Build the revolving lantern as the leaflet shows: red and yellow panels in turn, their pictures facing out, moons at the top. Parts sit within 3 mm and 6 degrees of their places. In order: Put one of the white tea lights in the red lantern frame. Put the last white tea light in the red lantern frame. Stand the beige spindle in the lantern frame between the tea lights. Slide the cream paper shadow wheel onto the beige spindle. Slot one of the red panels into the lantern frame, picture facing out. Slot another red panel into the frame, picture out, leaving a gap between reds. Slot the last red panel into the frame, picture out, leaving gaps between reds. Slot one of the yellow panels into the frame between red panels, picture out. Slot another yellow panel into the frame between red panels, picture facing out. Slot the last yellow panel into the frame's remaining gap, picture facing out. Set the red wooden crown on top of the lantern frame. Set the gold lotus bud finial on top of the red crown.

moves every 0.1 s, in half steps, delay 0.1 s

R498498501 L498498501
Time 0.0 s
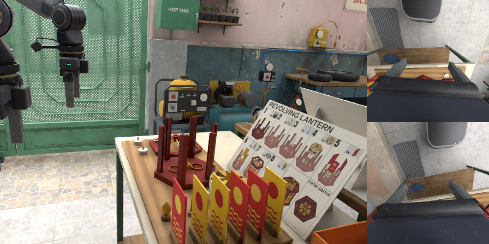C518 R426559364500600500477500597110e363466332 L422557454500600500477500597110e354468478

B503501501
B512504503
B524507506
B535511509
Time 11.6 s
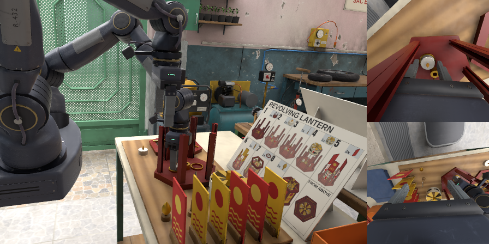C518 R492553417500600500474500597095e430465378 L501611469500600500529500596048e451500501

R535532496500566500460 L498394501
R537540495499570498460 L498386501
R538542497499572498460 L494380502500504500500
R538540497499574498500 L491382508500510500506
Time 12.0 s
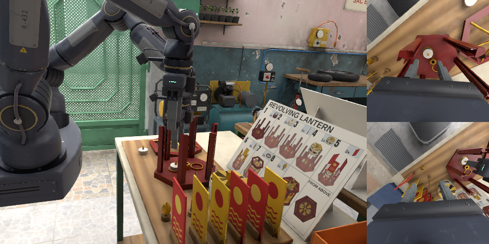C518 R498557416499600500514500599059e438467380 L501592469500600499530501596048e443490503

R540540496500576500500 L484396518500526500500
R538540497500572500500 L473422529501542502500
R538542497499570498500 L463454542501558502500
R533546497499566498500 L458480548500570500500
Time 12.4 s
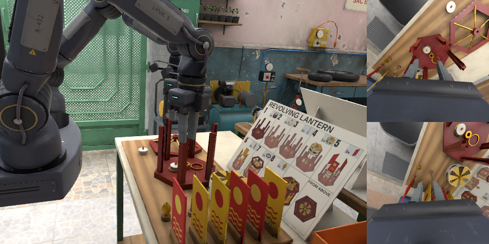C518 R508567415499600500568500573027e447469385 L498568472500600500546500589048e434481508

R525554498500552500500 L455500552500574500500
R514562498500536500500 L453510553500576500500
R508554499499518498500 L451516553500578500500
R502536499501506497500 L453516553500576500500
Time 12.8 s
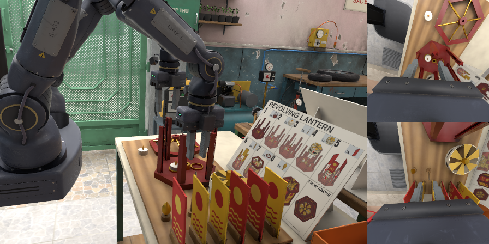C518 R514579415499600500591501542027e457473390 L489567483500600500585500553054e426478519

R498516501 L453514553500578500500
R496504500 L454514550500576500500
L453518553500576500500
R498498501 L454522550500576500500
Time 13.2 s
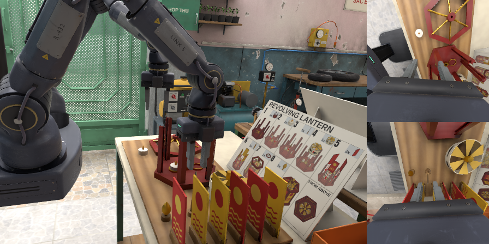C518 R514584415500600500592500539027e459474391 L479570494500600500600500499054e418477529

L454538550500576500500
L460558545500568500500e489520541
L467586536500554500500
L476604525500536500500
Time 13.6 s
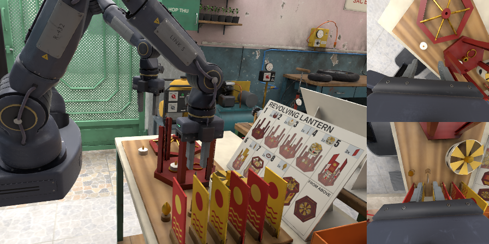C518 R514584415500600500592500539027e459475391 L470578504500600500585500448054e413479538

L486604513500518500500
L493594505500508500500
L498568501
L497542499
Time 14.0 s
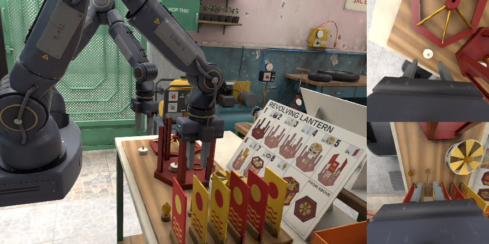C518 R514584415500600500592500539027e459475391 L467600508499600499574500433054e422487542

L497518499
hold
hold
hold
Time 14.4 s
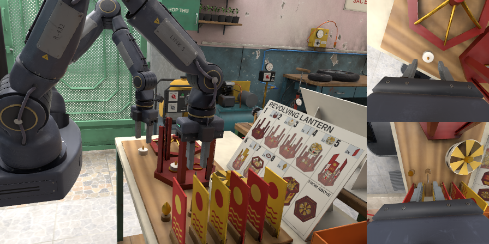C518 R514584415500600500592500539027e459475391 L467606508499600500574500433054e426490542

hold
hold
hold
R497498499
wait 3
R498512501 L497510499
R497528499 L497524499
R497548499 L499540498
R497558499 L499550498
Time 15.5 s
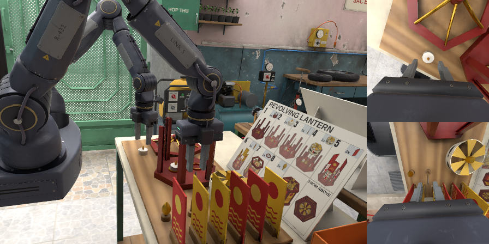C518 R514587415500600500592500539027e461475391 L467608508499600500574500433054e427491542

R497554499 L498546501
R497536499 L500530500
R498518501 L497514499
R498506501
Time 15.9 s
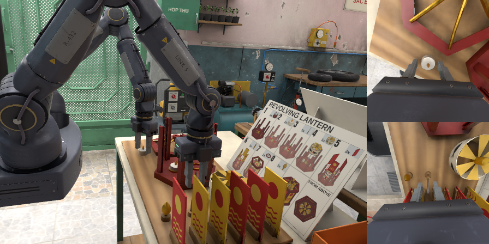C518 R514598414500600500592500539027e467480393 L467618508499600500574500433054e433497541

L498498501
R497498499500500500474 L500498500500500500460
L500500500500500500460
L497500499500500500460
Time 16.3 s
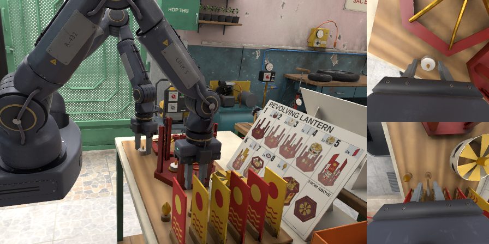C518 R514599414500600500592500539027e468480394 L467618508499600500574500433054e433497541

hold
L498498501502500499460
R498498501 L498498501502500499462
hold
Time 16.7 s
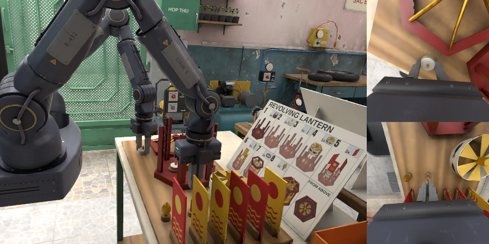C518 R514599414500600500592500539005e467480394 L467618508499600500574500433037e433497540

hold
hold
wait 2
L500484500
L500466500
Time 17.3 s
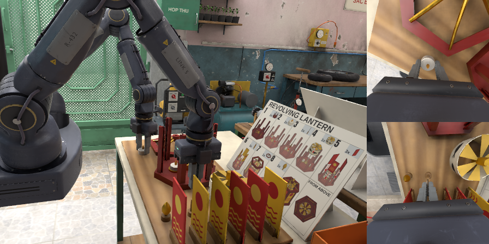C518 R514598414500600500592500539005e467480394 L467618508499600500574501433037e433497540

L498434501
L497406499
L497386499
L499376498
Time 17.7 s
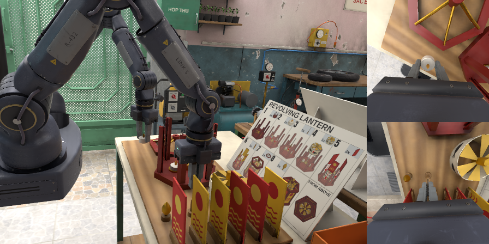C518 R514598414500600500592500539005e468480394 L467602508500600501574500433038e425489541

L512376493498500501500
L527380482
L553402467
L578426449
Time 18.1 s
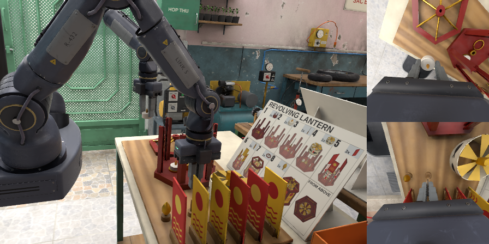C518 R514598414500600500592500539005e468480394 L470580506500600500575500433037e412479539

L598456439
L605480434
L606494433
L605502434
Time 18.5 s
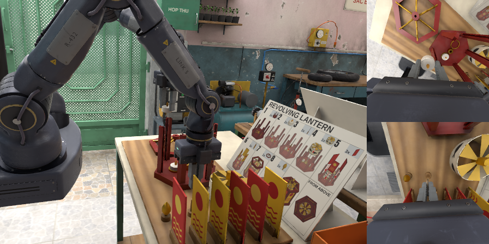C518 R514599414500600500592500539005e468480394 L492569492499600500574501433037e426484532

L605518436
L601538440
L577570452
L555598466e558578462
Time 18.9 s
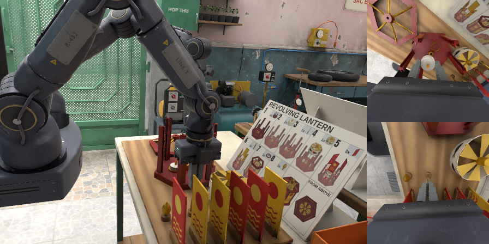C518 R514599414500600500592500539005e467480394 L514574479499600500574501433037e445497518

L530614483e543572484
L511618495
L501608502
L499588503
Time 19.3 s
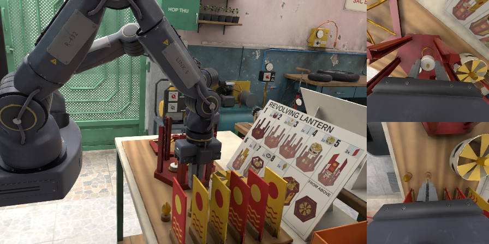C518 R514599414500600500592500539005e468480394 L519595475499600500574501433037e455512512

L496558502
L496534502
hold
L496504502
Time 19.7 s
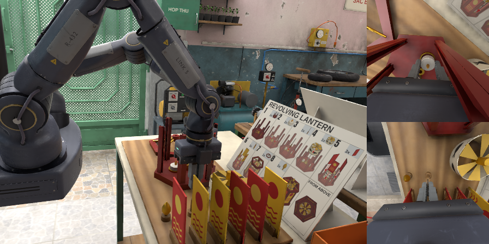C518 R514599414500600500592500539005e468480394 L520609475500600500574500433037e458518512

hold
hold
L498498501
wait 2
L496506502
L496514502
L496518502
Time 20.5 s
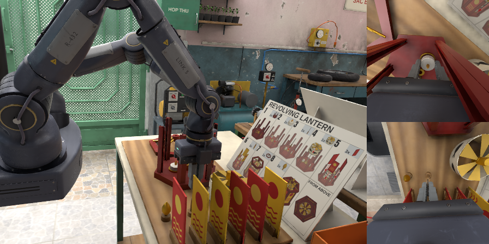C518 R514599414500600500592500539005e468480394 L519610475500600500574500433037e458519512

L498516501
L498508501
hold
hold
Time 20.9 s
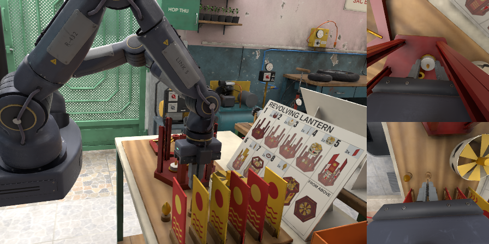C518 R514599414500600500592500539005e468480394 L519613475499600500574500433037e459521512

L498500501500500500511
hold
hold
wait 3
L498492501
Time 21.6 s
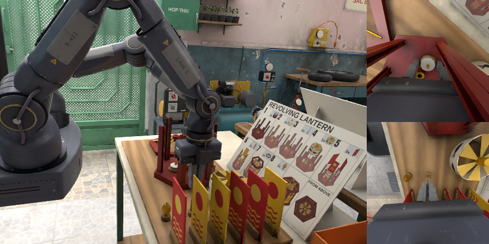C518 R514599414500600500592500539005e468480394 L519614475499600500574500433048e459521512

L498478501
R498492501 L497454499
R498478501 L497424499
R498454501 L496402502
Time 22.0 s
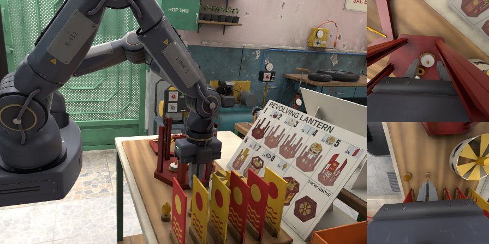C518 R514598414500600500592500539005e467480394 L519609475499600500574500433048e458518512

R496426502 L495386504
R496402502e451470477 L489382515
R496390502 L479388533
R498382510 L466402558501498502500
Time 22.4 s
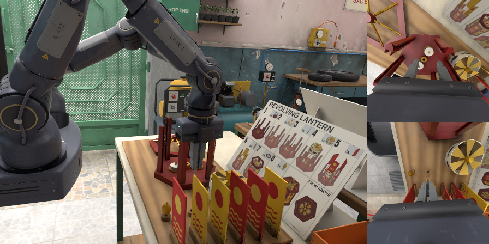C518 R514581414500600500592500539005e459474390 L518584477500600500574500433048e453506513

R496382528 L453424579500496500500e448450561
R494396552 L444446593500496500500
R492418577 L443464600500496500500
R492440599 L442472603500496500500
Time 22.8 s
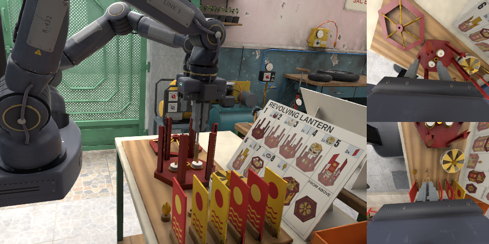C518 R514558422500600500592500539005e449469388 L509569494500600500576500435048e441495525

R489462613 L438474605501496502500
R487478618 L439474602501496502500
R487486618 L439474602500496500500
R488498616 L439474602500496500500
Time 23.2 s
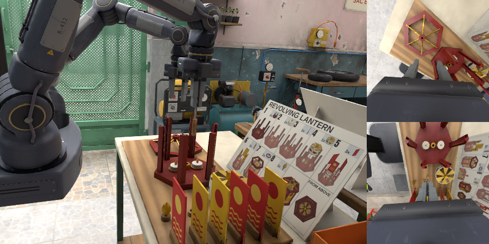C518 R512551446500600500592500539005e452470397 L496563516500600500578500437048e425487537

R488518611 L441478597500496500500
R491546597 L449494585501496502500
R494578572 L462520564
R496602543 L475534539
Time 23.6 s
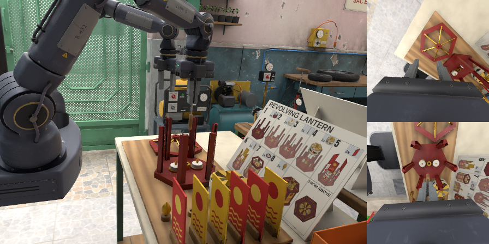C518 R510555466500600500592500539005e459474412 L486561534500600500580500439048e411482544

R498614516e537534532 L488536518
R498606501e535534522 L495526504
R498584496e529528518
R498562496e522524517
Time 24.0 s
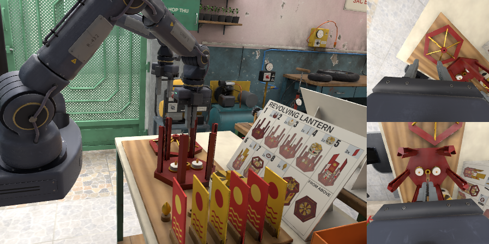C518 R510579473500600500592500539005e466480420 L483568540499600500580500440048e409483547

R498538496e514516512
R497520497e508510508
Re505506502
R499500498
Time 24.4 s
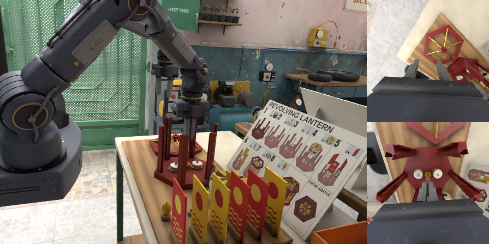C518 R510587472500600500592500539005e469484422 L483568540499600500580500440048e409483547

hold
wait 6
L497500497
hold
hold
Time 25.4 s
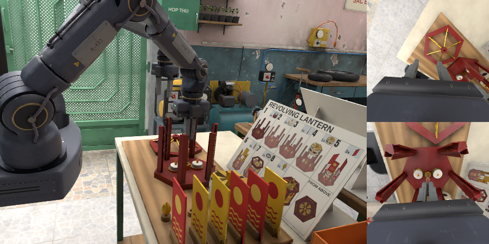C518 R510587472500600500592500539005e469484422 L483568540499600500580500440048e409483547

hold
R498506496
R498516496
R498522496 L499498498
R499524498
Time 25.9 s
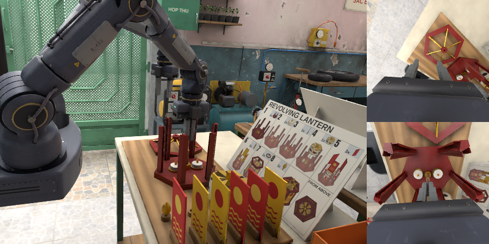C518 R510589472500600500592500539005e469485422 L483568540499600500580500440048e409483547

R499522498500502500500
R499518498
R497510499
hold
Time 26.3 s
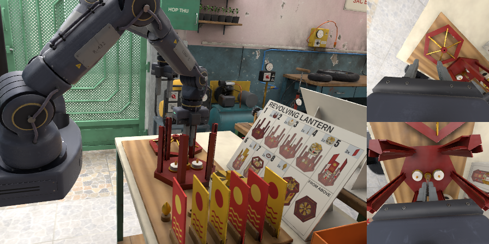C518 R510594472500600500592500539005e471487424 L483568540499600500580500440048e409483547

hold
hold
R497504499500500500517
hold
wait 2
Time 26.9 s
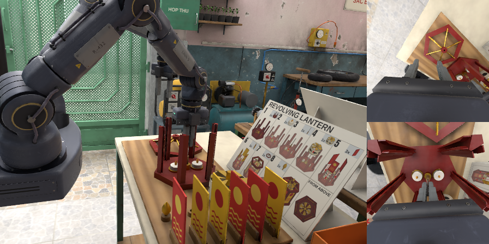C518 R510594472500600500592500539005e471487424 L483568540499600500580500440048e409483547

hold
hold
R499490498
R499478498
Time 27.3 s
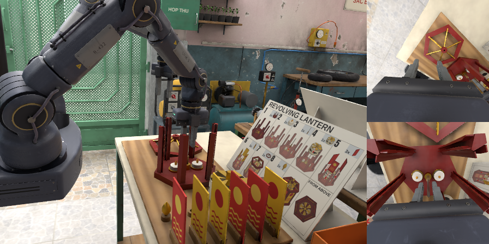C518 R510594472500600500592500539022e471487424 L483568540499600500580500440048e409483547

R499456498
R497432499
R501410497
R507402491
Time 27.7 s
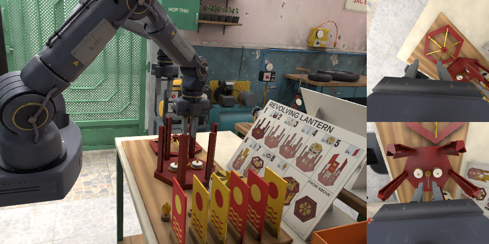C518 R510583472500600500592500539022e468483422 L483568540499600500580500440048e409483547

R522414475500498500514
R540438455
R556474437
R568502425
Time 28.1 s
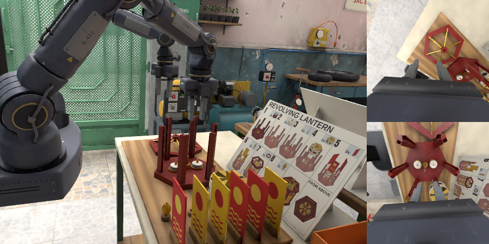C518 R516568466500600500592500539035e464478415 L483568540499600500580500440048e409483547

R576522418
R576532418e543534473
R572546424e546540476
R561564433
